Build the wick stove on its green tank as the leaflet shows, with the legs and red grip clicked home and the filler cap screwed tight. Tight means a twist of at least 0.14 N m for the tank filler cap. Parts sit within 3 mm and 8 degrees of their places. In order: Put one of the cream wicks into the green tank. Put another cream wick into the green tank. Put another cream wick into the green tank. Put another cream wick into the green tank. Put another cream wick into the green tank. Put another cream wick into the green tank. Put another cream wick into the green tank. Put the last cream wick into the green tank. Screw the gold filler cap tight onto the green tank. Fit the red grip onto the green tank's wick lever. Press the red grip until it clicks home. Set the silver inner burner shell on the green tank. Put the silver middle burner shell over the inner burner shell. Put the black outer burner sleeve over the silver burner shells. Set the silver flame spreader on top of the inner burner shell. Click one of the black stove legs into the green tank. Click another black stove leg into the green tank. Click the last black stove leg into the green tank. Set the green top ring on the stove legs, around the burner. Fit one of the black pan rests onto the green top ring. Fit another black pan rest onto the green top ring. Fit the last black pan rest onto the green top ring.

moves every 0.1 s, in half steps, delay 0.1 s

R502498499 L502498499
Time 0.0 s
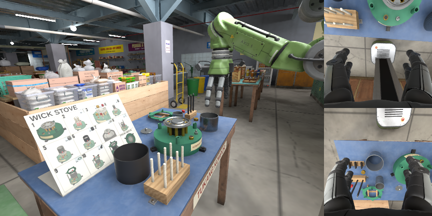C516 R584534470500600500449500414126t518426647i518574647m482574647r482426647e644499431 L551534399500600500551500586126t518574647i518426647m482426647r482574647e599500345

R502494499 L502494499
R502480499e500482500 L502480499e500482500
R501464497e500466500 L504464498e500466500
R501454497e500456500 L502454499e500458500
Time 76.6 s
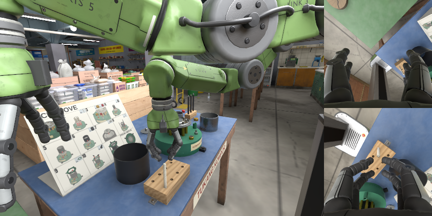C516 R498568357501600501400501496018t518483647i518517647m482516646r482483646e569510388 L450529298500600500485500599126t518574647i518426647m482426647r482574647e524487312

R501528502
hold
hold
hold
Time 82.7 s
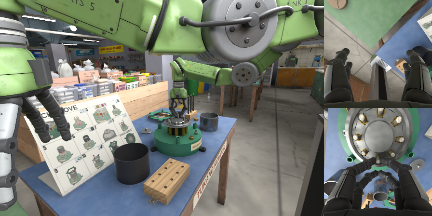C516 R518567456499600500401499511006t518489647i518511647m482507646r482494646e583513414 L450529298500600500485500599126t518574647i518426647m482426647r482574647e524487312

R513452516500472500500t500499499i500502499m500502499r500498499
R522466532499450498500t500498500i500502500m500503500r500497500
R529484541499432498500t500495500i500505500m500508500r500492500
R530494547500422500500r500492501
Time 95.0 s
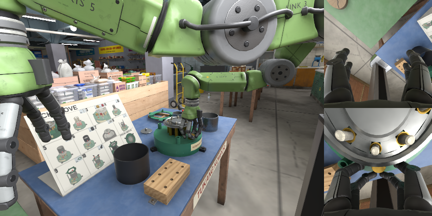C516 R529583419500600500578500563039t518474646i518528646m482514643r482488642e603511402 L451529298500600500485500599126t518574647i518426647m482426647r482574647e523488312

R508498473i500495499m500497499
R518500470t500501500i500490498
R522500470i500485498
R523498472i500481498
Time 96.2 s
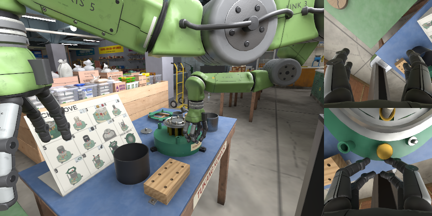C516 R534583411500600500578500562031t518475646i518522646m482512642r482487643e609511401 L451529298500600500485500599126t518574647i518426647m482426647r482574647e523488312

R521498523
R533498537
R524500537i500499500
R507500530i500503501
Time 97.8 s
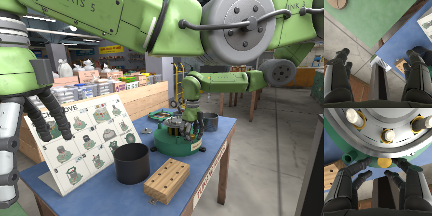C516 R532583414500600501578499562042t519478647i518536648m482523647r482477647e608511401 L451529298500600500485500599126t518574647i518426647m482426647r482574647e523488312

R533498507i500479496
R536498528i500484496
R523500535
R507500530i500504501
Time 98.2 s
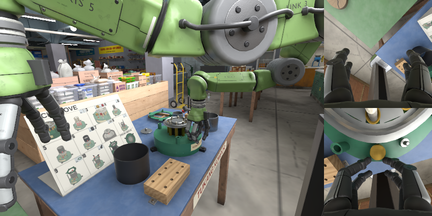C516 R537583415500600500578500562022t519478647i518516645m482523647r482477647e612510400 L450529298500600500485500599126t518574647i518426647m482426647r482574647e523488312

R493500529t500503499i500508503
R484500529t501508498i500509503
R479502529t501512497
R475502518t501515496
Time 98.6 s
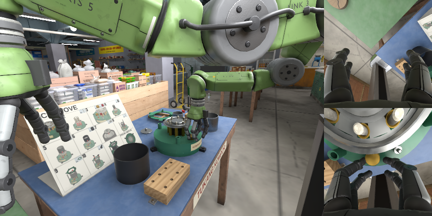C516 R536583419500600500577501563038t518467648i518520646m482523647r482477647e610511400 L450529297500600500485500599126t518574647i518426647m482426647r482574647e523488312

R469500496t501515496i500501500
R467498477t500511497
R481498469t500502500
R500498470t500496502
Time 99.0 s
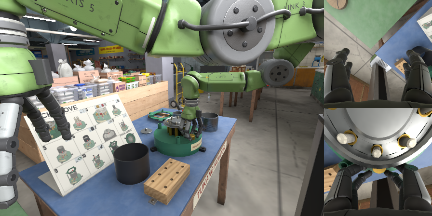C516 R529583420500600500578500563025t519483644i518523647m482523647r482477647e604511402 L450529298500600500485500599126t518574647i518426647m482426647r482574647e523488312

R514500467t500494502i500494499
R520500466i500489498
R524500469i500483497
R526500481i500480496
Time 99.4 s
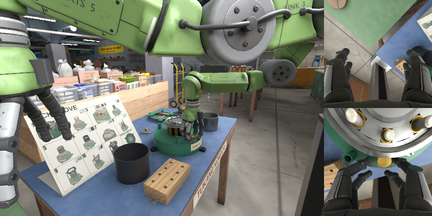C516 R531583415500600501578499562043t519478646i518537649m482523647r482477647e606511401 L451529298500600500485500599126t518574647i518426647m482426647r482574647e523488312

R533500507i500480495
R536500528i500485496
R522500533i500491498
R504500529i500504502
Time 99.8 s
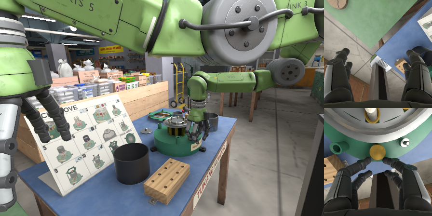C516 R537583415500600500578500562023t519477646i518516644m482523647r482477647e612511400 L450529298500600500485500599126t518574647i518426647m482426647r482574647e523488312

R491500530i500508503
R485500531t501507499i500508502
R481502528t501512498i500505501
R477502517t501515497
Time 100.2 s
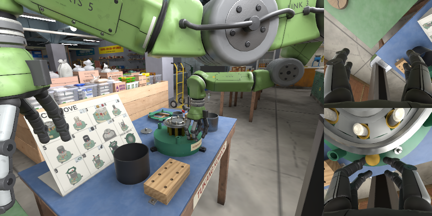C516 R536583419500600500577501563038t518467648i518520646m482523647r482477647e610511400 L450529297500600500485500599126t518574647i518426647m482426647r482574647e523488312

R469502496t501515497
R467500477t500511497
R481498469t500503499
R500498470t500496501
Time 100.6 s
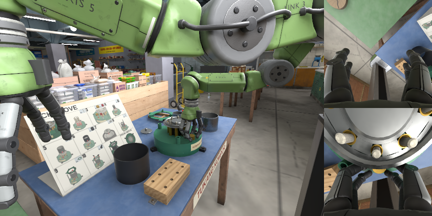C516 R529583420500600500578500563025t519483645i518523647m482523647r482477647e604512402 L450529298500600500485500599126t518574647i518426647m482426647r482574647e523488312

R514498467t500494502i500494499
R520500466i500488498
R522500470i500483497
R526500481i500480496
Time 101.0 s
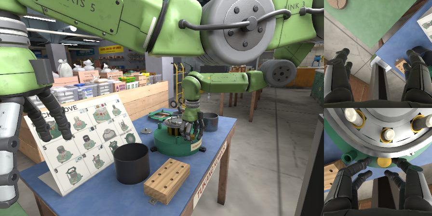C516 R531583415500600501578499562043t519478647i518537649m482523647r482477647e606512401 L451529298500600500485500599126t518574647i518426647m482426647r482574647e523488312

R532498508i500479496
R531498529i500483496
R518500533
R502500529i500502501
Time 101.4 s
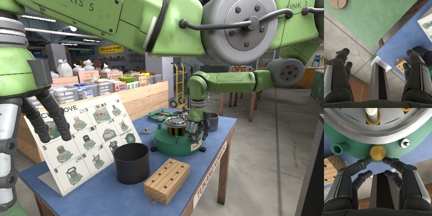C516 R537583415500600500578500562023t519478647i518516645m482523647r482477647e612511400 L450529298500600500485500599126t518574647i518426647m482426647r482574647e523488312

R493500529t500503499i500508502
R487500530t501506498i500509502
R479500529t501510497
R476500519t502513497
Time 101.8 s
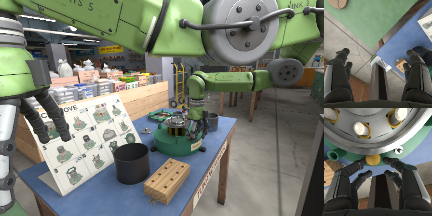C516 R536583419500600499577500563036t517468648i518520646m482523647r482477647e609511400 L451529297500600500485500599126t518574647i518426647m482426647r482574647e523488312

R471500497t501514497
R473500478t501510498
R485498472t500502500
R504498473t500496501
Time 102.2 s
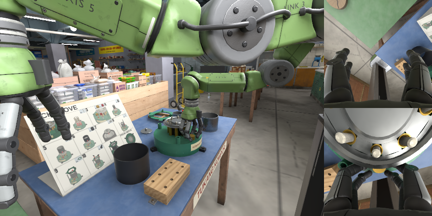C516 R529583419500600500578500563026t519483645i518525647m482523647r482477647e604512402 L450529298500600500485500599126t518574647i518426647m482426647r482574647e523488312

R516500471t499495501
R523502467i500492499
R529502466t500498501i500487498
R527498479i500483497
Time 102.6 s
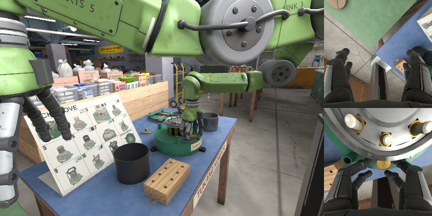C516 R531583416500600501578499563041t518478646i518535648m482523647r482477647e607512401 L450529299500600500485500599126t518574647i518426647m482426647r482574647e523488312

R532498501i500482496
R530498522i500485496
R517500532i500494499
R500500530i500504501
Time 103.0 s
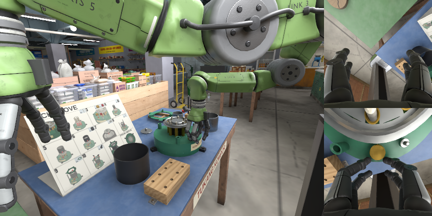C516 R537583415500600500578500563024t519477647i518517645m482523647r482477647e612511400 L451529297500600500485500599126t518574647i518426647m482426647r482574647e523488312

R491500530t500503499i500507502
R487500530
R487500527t502508498
Rt502513497i500502500
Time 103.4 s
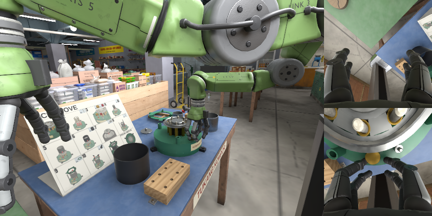C516 R536583419500600500577501564037t517468648i518521646m482523647r482477647e610511400 L451529297500600500485500599126t518574647i518426647m482426647r482574647e523488312

Rt502515497
Rt502517496i500501500
R505500502500498500500t501513496i500504500m500503500r500496500
R504500498500486500500t501513496
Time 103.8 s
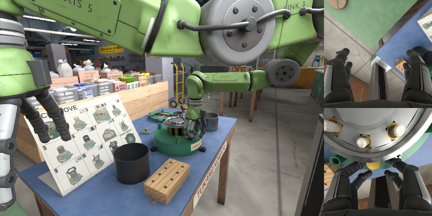C516 R534583421500600500577500563038t519469648i518523646m482523647r482477647e609511400 L450529298500600500485500599126t518574647i518426647m482426647r482574647e523488312

R500500496502476499500t500513496m500503500
R501500493502470499500t500513496
R504500491500466500500
R508500493498466501500
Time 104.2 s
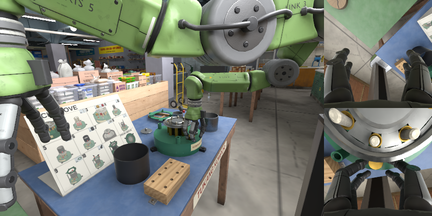C516 R533583420500600500567500574035t520475646i518526646m482526647r482473647e608511401 L450529298500600500485500599126t518574647i518426647m482426647r482574647e523488312

R509500495500470500500t499506498
R508500498500482500500t499504499
Rt499503499
Rt498501500
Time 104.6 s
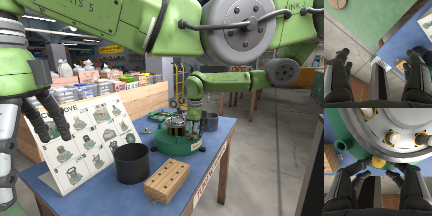C516 R534583419500600500551500586032t519479645i518527646m482527647r482473647e608511401 L450529298500600500485500599126t518574647i518426647m482426647r482574647e523488312

Rt498500500
Rt499499501i500497500m500496500r500504500
Rt500497501i500491500m500490500r500510500
Rt501500500i500497499m500497499r500503499
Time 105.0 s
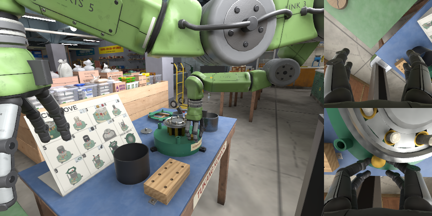C516 R534583419500600500551500586033t518478645i518526646m482526647r482474647e608511400 L450529298500600500485500599126t518574647i518426647m482426647r482574647e523488312

Rt501510497i500485495m500486495r500514495
Rt500520492i500473488m500476488r500524488
Rt500523491i500467485m500472486r500528486
R500498500501504502500t500521491i500469485m500483491r500517491
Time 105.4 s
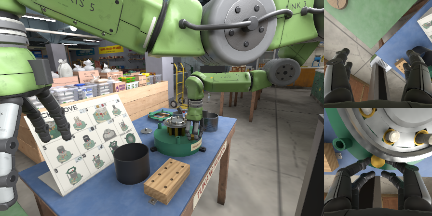C516 R534584419500600500551500586028t519479645i518522646m482510642r482490642e608511400 L450529298500600500485500599126t518574647i518426647m482426647r482574647e523488312

R499496498501514502500t500523491i500467485m500486494r500514494
R498496496500526500500t500524490i500466484e498494501 Le500502500
R498498496500532500500t500518493i500473489m500492497r500508497
R498498496500532500500t500520492i500470487m500489495r500511495
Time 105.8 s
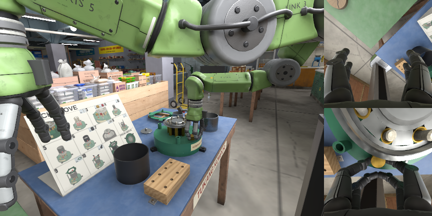C516 R534584418500600500559500581027t518480645i518522646m482505640r482495640e608511401 L450529298500600500485500599126t518574647i518426647m482426647r482574647e523488312

R500496496500532500500t501522491i500467485m500486493r500514493
R498498496500534500500t501524490i500465483m500484491r500516491
R498498496501534502500
R498496496501534502500
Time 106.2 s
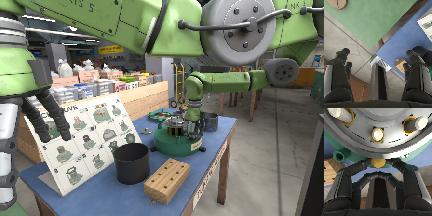C516 R533584418500600500576500565026t517480646i518522646m482505641r482495641e608511401 L450529298500600500485500599126t518574647i518426647m482426647r482574647e523488312

R498496496500534500500i500465484
R498498496500534500500
R497498499500534500500
R495498503501530502500
